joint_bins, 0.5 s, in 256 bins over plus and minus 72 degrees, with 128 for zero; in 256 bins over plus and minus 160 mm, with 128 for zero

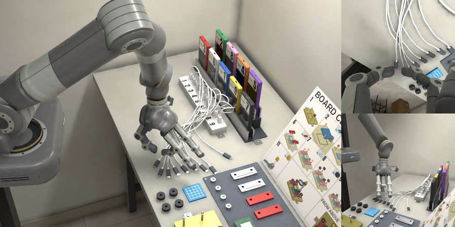R joints 15 46 45 127 126 -52 -52, 433 133 42, 2 -17 -98, 85 -51 10, 15, tips 0 -20 158, 30 125 156, 0 18 160, -30 125 157. Torso joints 843. Base. Camera 361 -1024 1251, 7 74 -67, 100 -9 1

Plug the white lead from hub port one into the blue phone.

121 134 122 126 120 132 138 24 128 128 128 128 128 128 128 128 128 128 128 128 128 128 128 128
